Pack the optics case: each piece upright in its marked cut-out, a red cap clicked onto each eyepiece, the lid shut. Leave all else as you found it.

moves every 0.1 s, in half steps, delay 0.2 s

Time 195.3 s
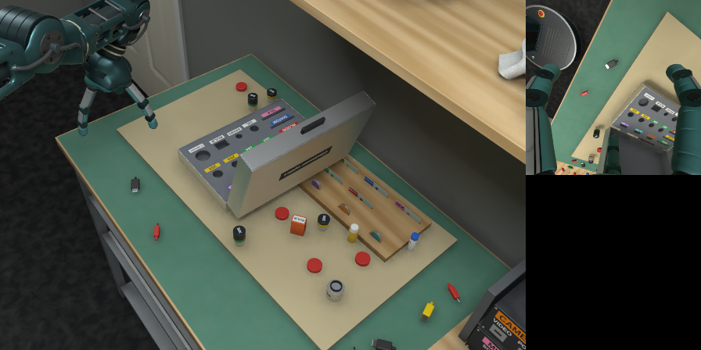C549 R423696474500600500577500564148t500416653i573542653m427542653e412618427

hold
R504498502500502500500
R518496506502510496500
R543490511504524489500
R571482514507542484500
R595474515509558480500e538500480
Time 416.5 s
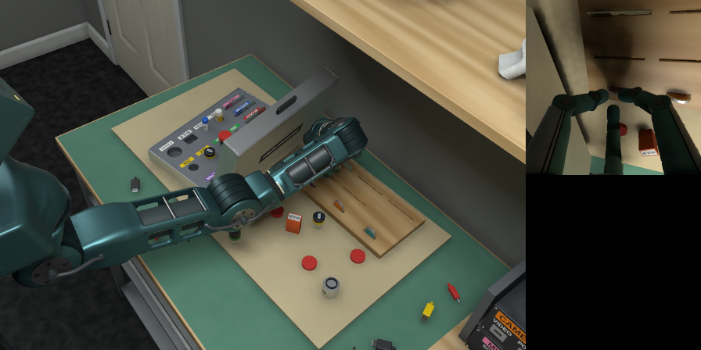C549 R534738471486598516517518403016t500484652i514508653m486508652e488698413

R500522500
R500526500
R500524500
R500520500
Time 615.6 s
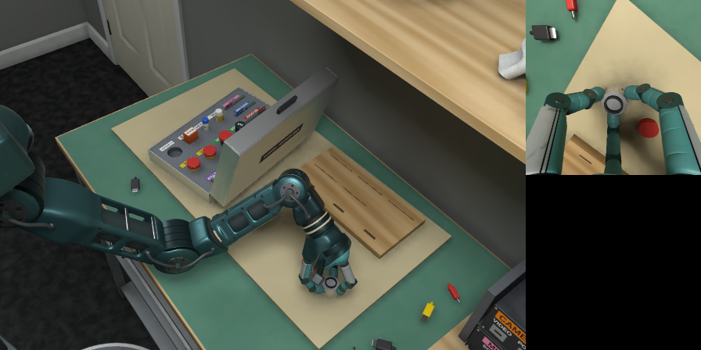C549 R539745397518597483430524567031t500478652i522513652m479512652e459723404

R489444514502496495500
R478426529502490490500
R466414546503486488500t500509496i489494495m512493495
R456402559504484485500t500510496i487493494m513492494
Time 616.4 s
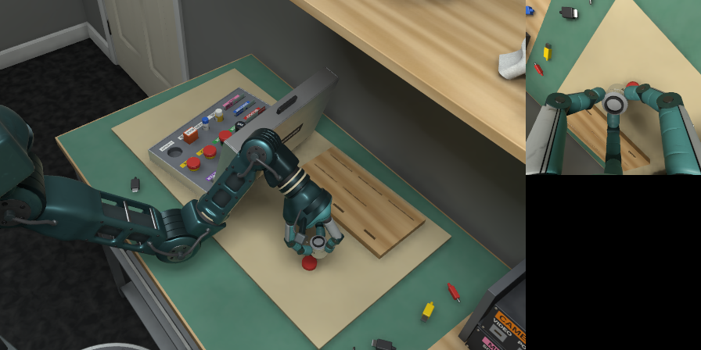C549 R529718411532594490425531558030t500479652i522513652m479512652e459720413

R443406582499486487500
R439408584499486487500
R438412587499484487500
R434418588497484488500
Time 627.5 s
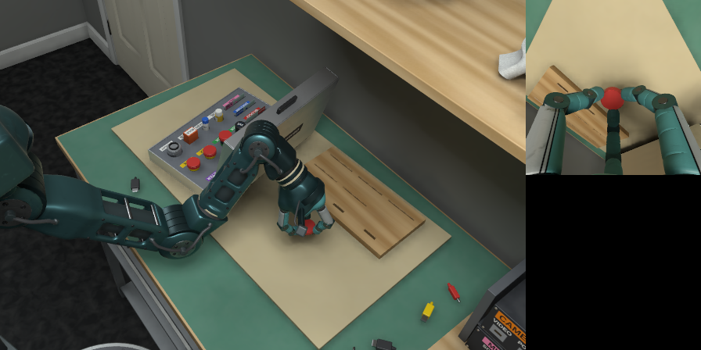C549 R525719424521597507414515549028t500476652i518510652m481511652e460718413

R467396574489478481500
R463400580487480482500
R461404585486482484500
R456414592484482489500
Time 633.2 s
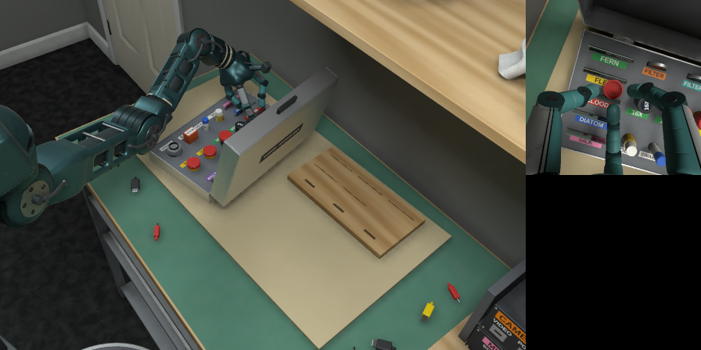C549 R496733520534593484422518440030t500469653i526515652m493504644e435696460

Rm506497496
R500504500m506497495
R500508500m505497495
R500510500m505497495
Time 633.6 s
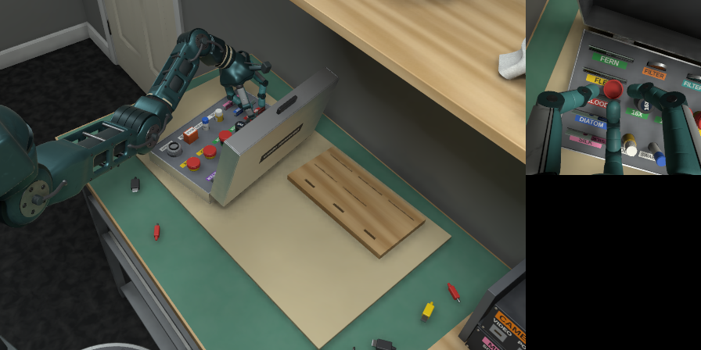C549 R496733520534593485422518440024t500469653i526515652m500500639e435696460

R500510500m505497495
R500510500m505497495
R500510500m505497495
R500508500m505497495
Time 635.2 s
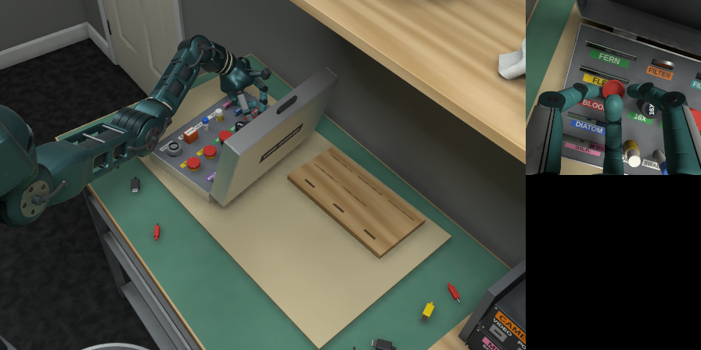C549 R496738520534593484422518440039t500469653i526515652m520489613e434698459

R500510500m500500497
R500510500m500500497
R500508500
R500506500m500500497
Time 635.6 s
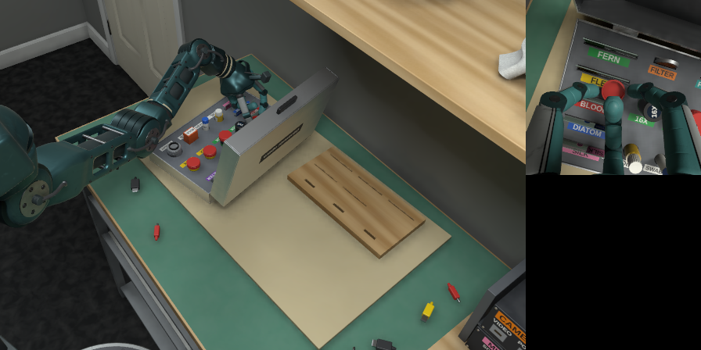C549 R496740520534593484422518440039t500469653i526515652m520489610e434698459

R500504500m500500497
hold
Rm500500497
hold
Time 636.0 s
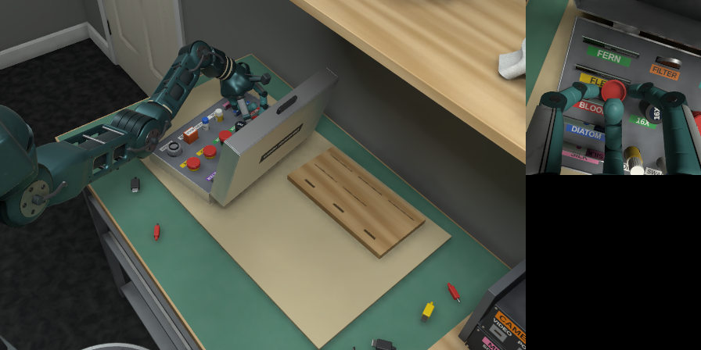C549 R496741520534593485422518440039t500469653i526515652m520489606e434698459

Rm500500497
hold
Rm499500498
Rm499500498
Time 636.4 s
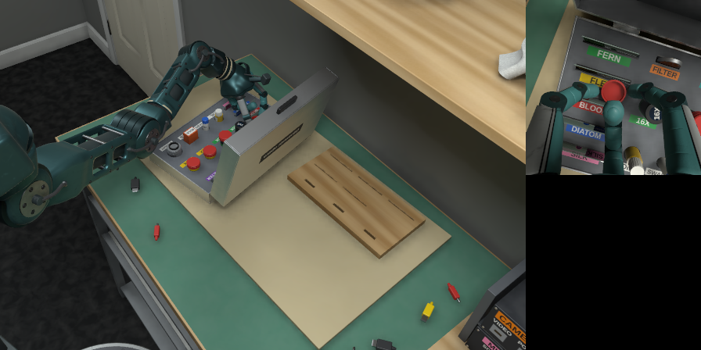C549 R496741520534593485422519440039t500469653i526515652m520489603e434698459

Rm499500498
Rm500500497
Rt500495500i497498501m500500498
R502502499
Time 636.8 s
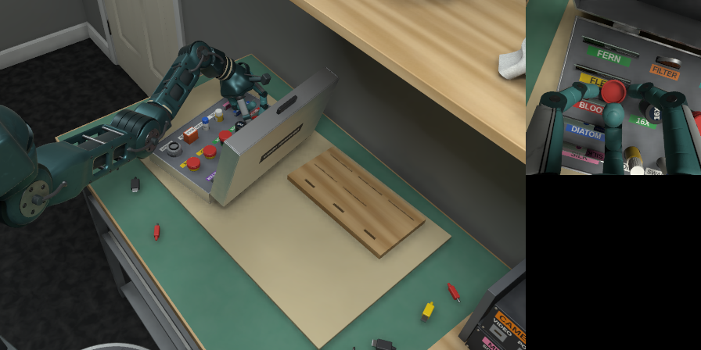C549 R496741520534593485422519440039t500469653i526515652m519489601e434698459

Ri496498500
Ri497498501
Ri497498501
R501504502
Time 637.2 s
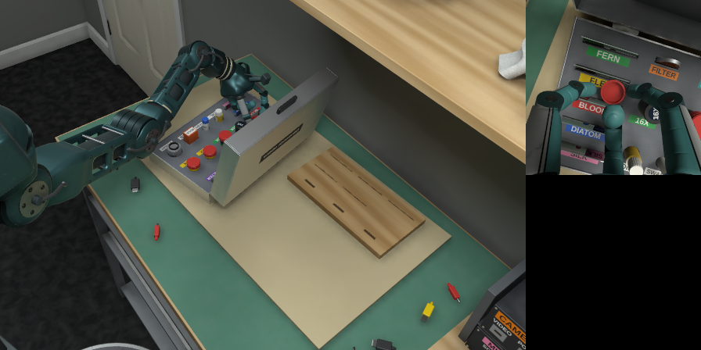C549 R496741520534593484422518440041t500464653i525514653m519489599e434698459

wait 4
R501504502
R501502502
hold
R501500502
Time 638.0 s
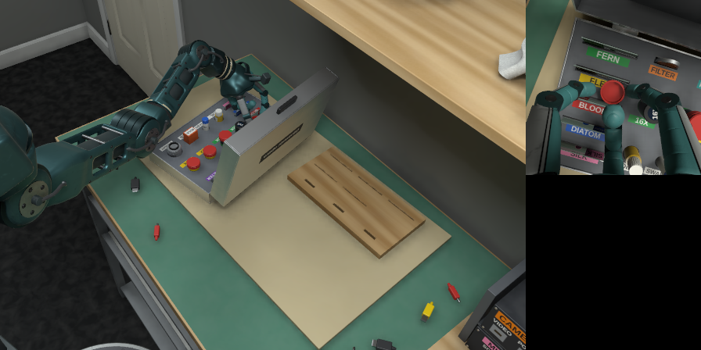C549 R496741520534593484422518440040t500464653i524514655m519489599e434698459

hold
Ri498499500
Ri498499500
Ri498499500
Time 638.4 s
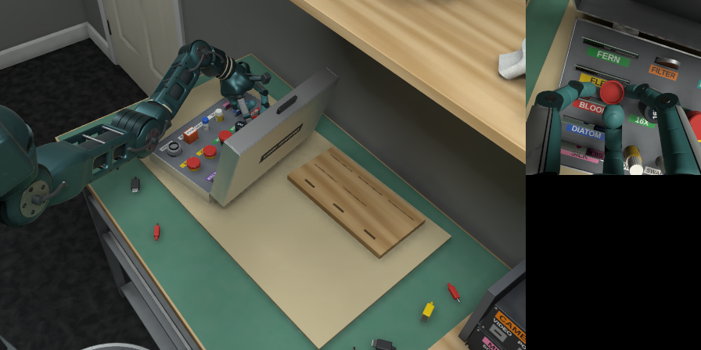C549 R496741520534593484422518440039t500464653i523513655m519489599e434698459

Ri498499500
Ri498499500
R500502500t500495499i498499500
Ri497499500
Rt500510498
Rt500510499
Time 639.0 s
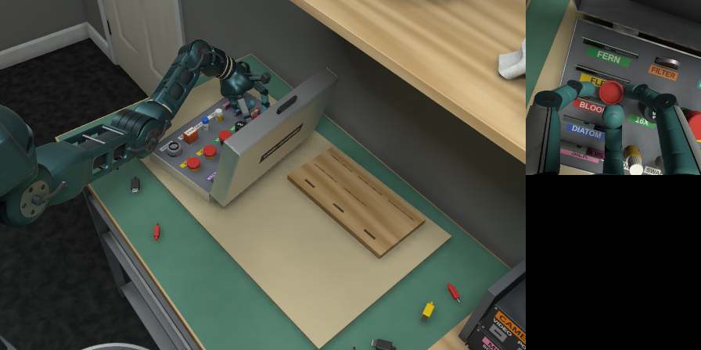C549 R496741520534593484422518440041t500460652i522513655m519489599e434698459

Rt500510499
Rt500510498
Rt500510498
Rt500510498
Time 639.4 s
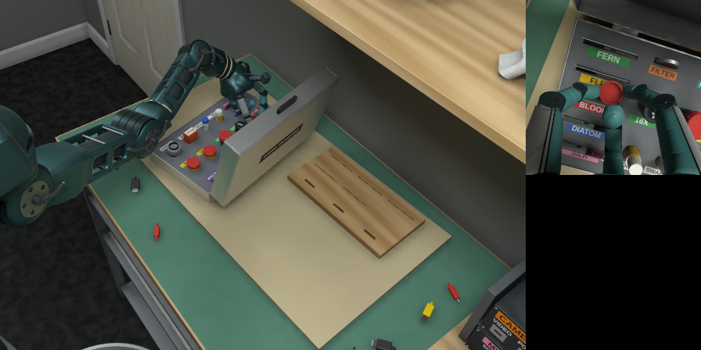C549 R496741520534593484422518440033t500473651i522512655m519489599e434698459

Rt500510497
Rt500510497
Rt500510497
Rt500510497
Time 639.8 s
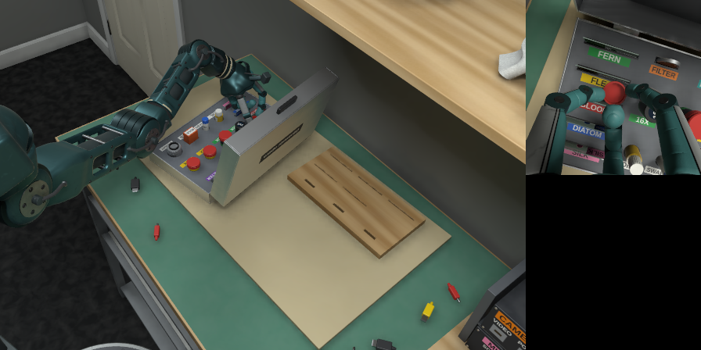C549 R496740520534593485422519440031t500479650i525514656m519489599e434698459

Rt500510497
Rt500496499i503502499
Rt500495500i503502499
Ri503502499
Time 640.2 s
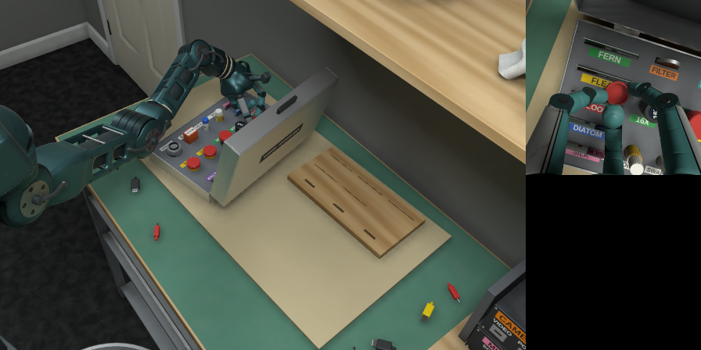C549 R496740520534593485422519440031t500482649i528516657m519489599e434698459

Rt500495500i503502499
Rt500495500
Rt500495500i503502499
Rt500495500
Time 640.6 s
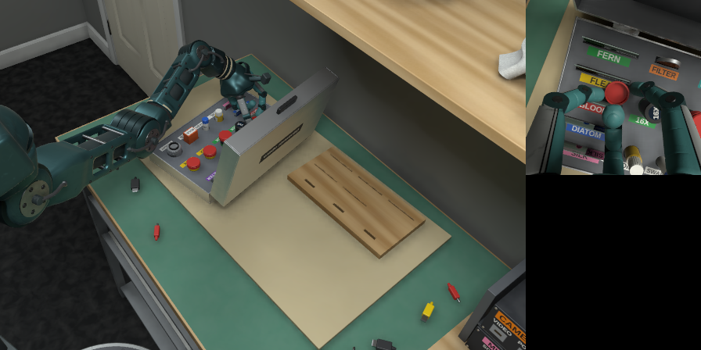C549 R496741520534593484422518440038t500475649i531518655m519489599e434698459

Rt500495500i500500499
Rt500495500i498499499
hold
Rt500499499i498499498
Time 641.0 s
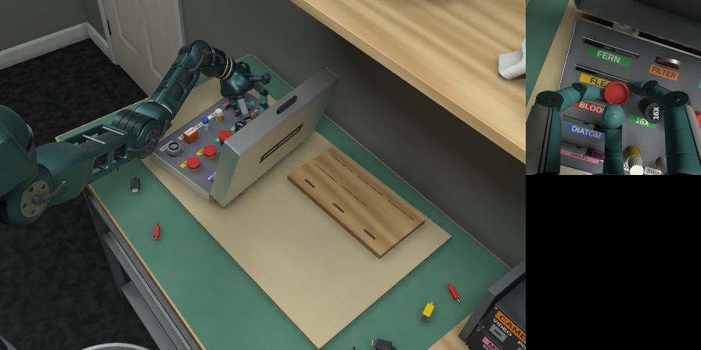C549 R496741520534593484422518440043t500469649i532518654m519489599e434698459

Ri498499499
hold
Rt500501499
R500502500496500502500
R498502501493500503500t500501499
R498502501493500503500t500501499
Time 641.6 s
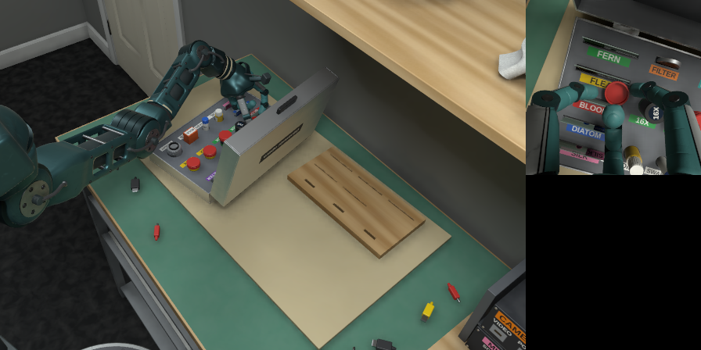C549 R496741520533593484422518440041t500469648i529517653m519489599e435697460

R497504499493500503500t500502499
Rt500502499
Rt500502499
hold
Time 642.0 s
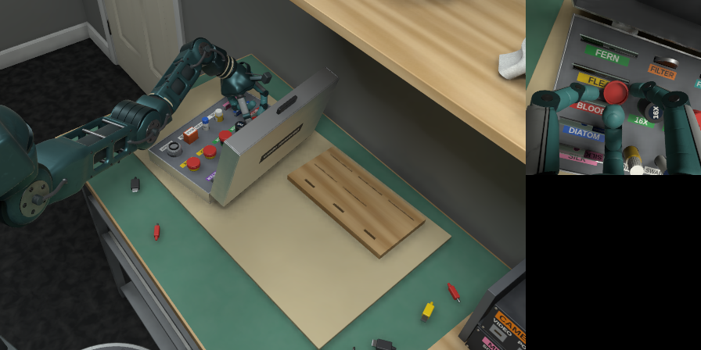C549 R495742520532593479422513439040t500471646i529517653m519489599e435693461

Rt500501499
Rt500501499
Rt500501499
R500500500498500501500t500501499
R501500502496500502500t500501499
R501500502495500502500
R501502502493500503500
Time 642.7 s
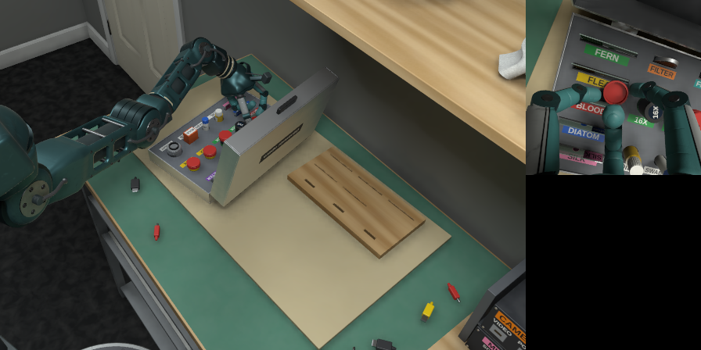C549 R495742520531593478422512439038t500473644i529517653m519489599e436691462

R500502500493500503500
hold
hold
hold
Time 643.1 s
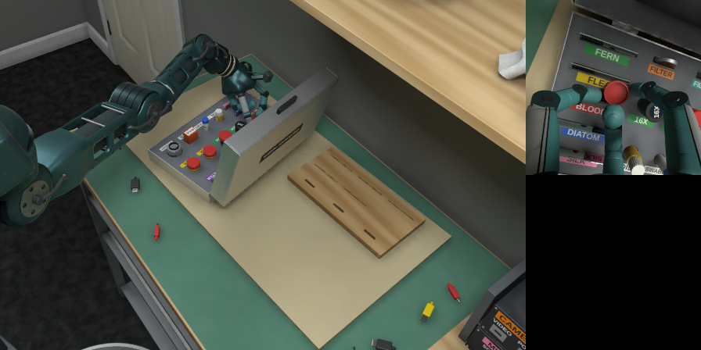C549 R495742520529592474421508439038t500474644i529517653m519489599e437681465

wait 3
Ri497498501
hold
Ri496498501
Ri495497500
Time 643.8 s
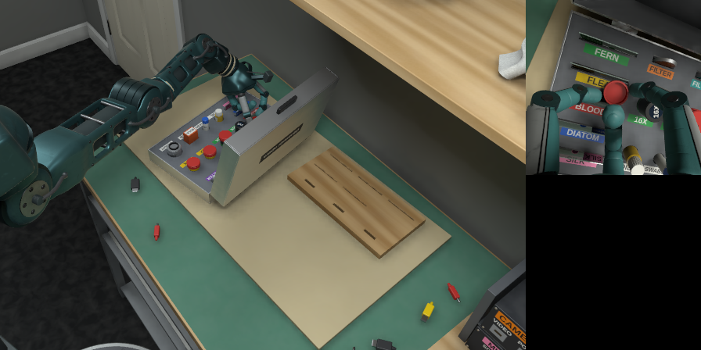C549 R495742520529592474421508439036t500474644i527516654m519489599e437681465

Ri494497499
R500502500
hold
hold
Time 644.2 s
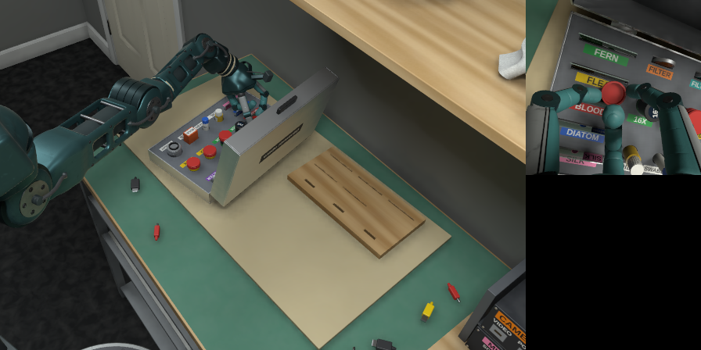C549 R495742520529592474421508439034t500473644i524514654m519489599e437681465

Rt500501499
Rt500500499
hold
Rt500499499
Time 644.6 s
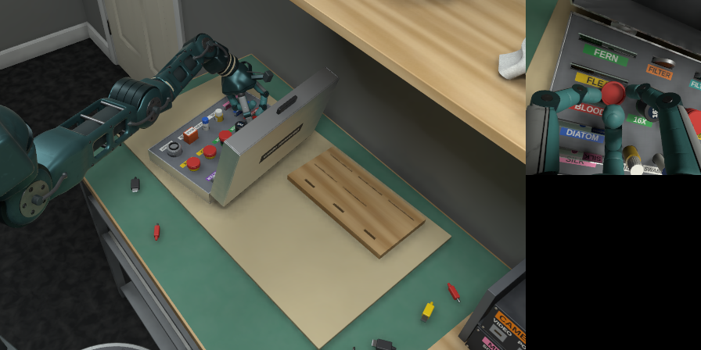C549 R495742520529592474421508439034t500474643i524514654m519489599e437681465

Rt500500499
Rt500501500i499499499
Ri500500499
Ri502501500
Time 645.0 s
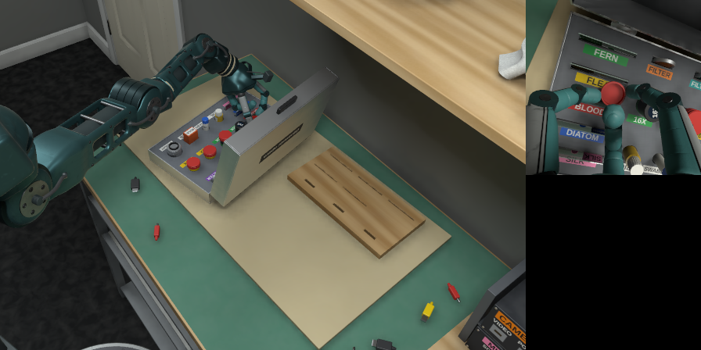C549 R495742520529592474421508439034t500473643i524514654m519489599e437681465

Rt500501500i503502500
Ri504502501
Rt500500501i504502502
Ri502501502
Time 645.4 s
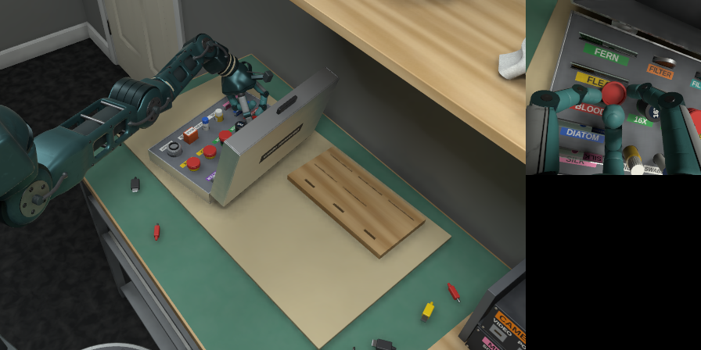C549 R495742520529592474421508439035t500474643i526515653m519489599e437681465

Ri500500501
Ri498499500
Ri496498499
Ri494497498
hold
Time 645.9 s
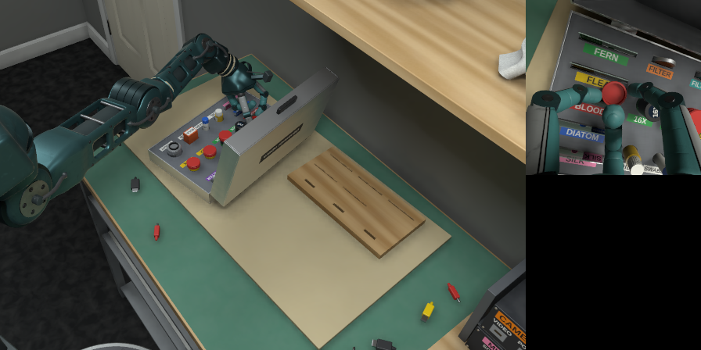C549 R495742520529592474421508439036t500474644i527516655m519489599e437681465

Ri495497498
Rt500507500
Rt500506500i498499499
Rt500506501i499500500
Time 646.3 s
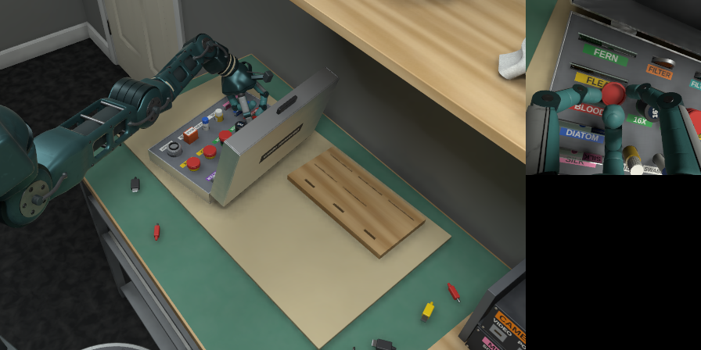C549 R495742520529592474421508439033t500475644i524514653m519489599e437681465

Rt500507499i500500501
Rt500508498
Rt500509497
Rt500509496i495497498
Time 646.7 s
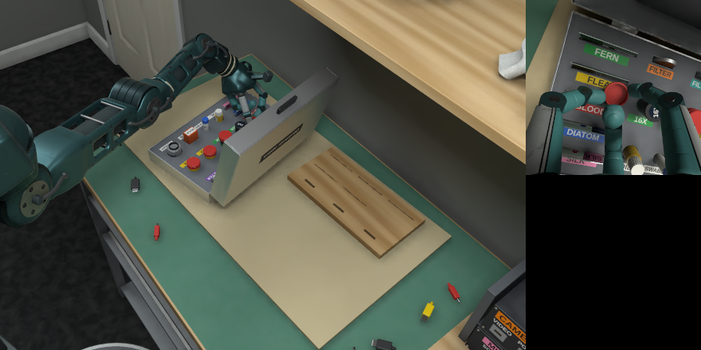C549 R495742520529592474421508439032t500481645i528516655m519489599e437681465

Rt500509496
Rt500509496i493496498
hold
hold
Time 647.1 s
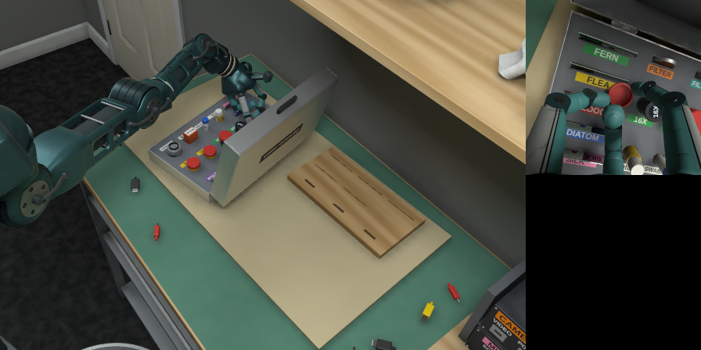C549 R495742520529592474421508439031t500487643i531518655m519489599e437681465

R500498500
hold
R500496500
R500494500
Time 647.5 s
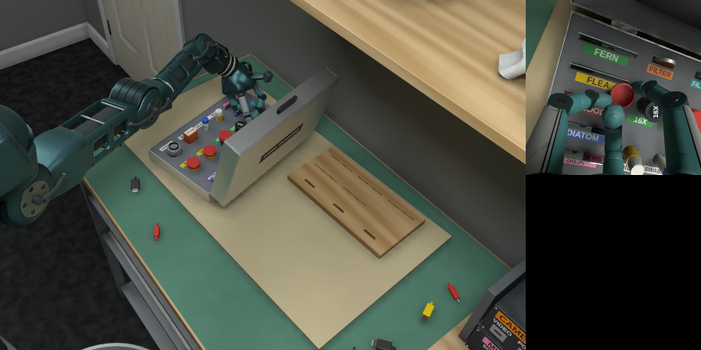C549 R495742520529592474421508439030t500489643i532519656m519489599e437682465

R500492500
R500492500
R500494500
hold
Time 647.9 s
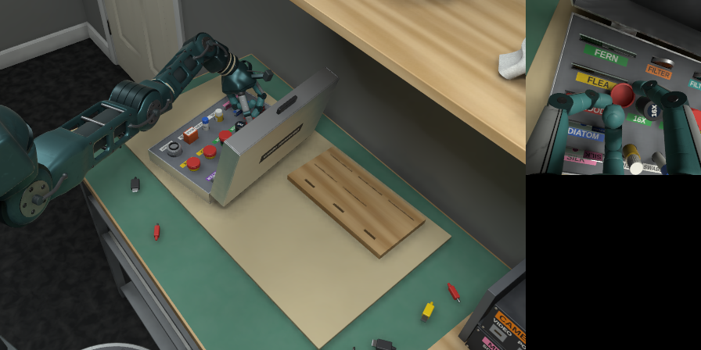C549 R495741520529592474421508439030t500489642i533519656m519489599e437683464

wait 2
R500498500
R500496500
R500492500
R500490500
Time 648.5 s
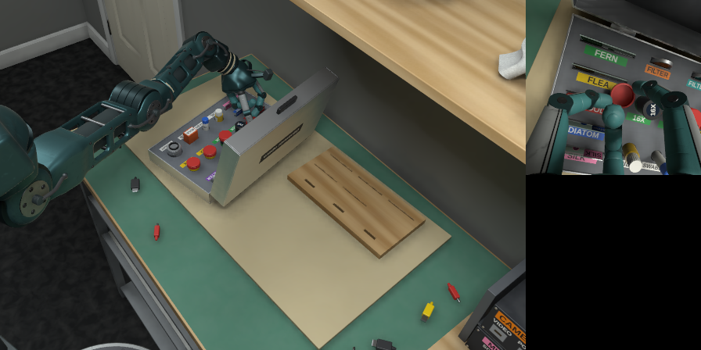C549 R495740520529592474421508439030t500489642i533519656m519489599e437683464

R500488500
R500488500
R500484500
R500482500
